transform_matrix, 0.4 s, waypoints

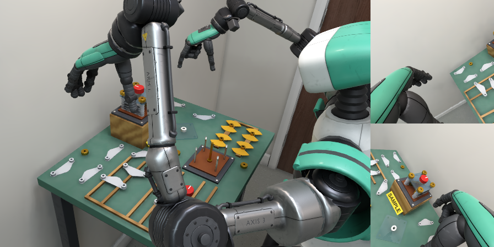R 549 -159 246, 1 2 -100, 88 48 2, 65, tips 15 -9 124, 15 98 125, 6 44 75, -10 40 66, -22 39 60. L 504 319 371, 0 0 -100, -100 0 0, 96, tips 15 12 123, 21 -106 124, 4 -106 125, -13 -107 122, -28 -104 102. Base. Camera 127 748 709, 36 -74 -57, -87 -48 8
right matrix: -0.476 0.880 0.010 0.549 0.880 0.475 0.016 -0.159 0.009 0.016 -1.000 0.246; gripper: 0.065; thumb: 0.015 -0.009 0.124; index: 0.015 0.098 0.125; middle: 0.006 0.044 0.075; ring: -0.010 0.040 0.066; little: -0.022 0.039 0.060
left matrix: 0.001 -1.000 0.002 0.504 -1.000 -0.001 -0.004 0.319 0.004 -0.002 -1.000 0.371; gripper: 0.096; thumb: 0.015 0.012 0.123; index: 0.021 -0.106 0.124; middle: 0.004 -0.106 0.125; ring: -0.013 -0.107 0.122; little: -0.028 -0.104 0.102
base: 0.000 0.000 0.000

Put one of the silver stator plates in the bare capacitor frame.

right matrix: -0.129 0.992 0.012 0.573 0.992 0.129 0.013 -0.186 0.011 0.014 -1.000 0.231; gripper: 0.039; thumb: 0.015 0.008 0.118; index: 0.016 0.076 0.108; middle: 0.006 0.043 0.075; ring: -0.010 0.040 0.067; little: -0.021 0.039 0.060
